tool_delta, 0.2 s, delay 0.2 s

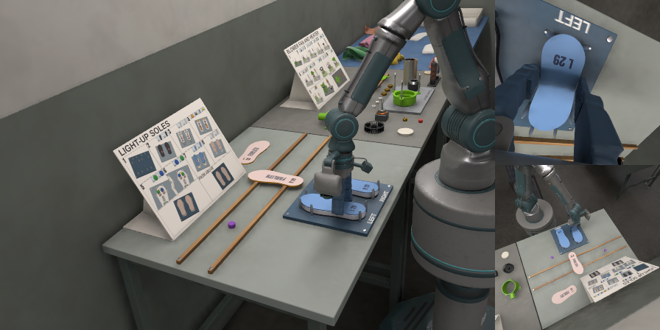R 178 752 1132, -6 99 -11, -46 -12 -88, 62. Base. Camera 1594, -5 46 89, 99 10 0

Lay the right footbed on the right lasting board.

R500503500500500500512 B500500500
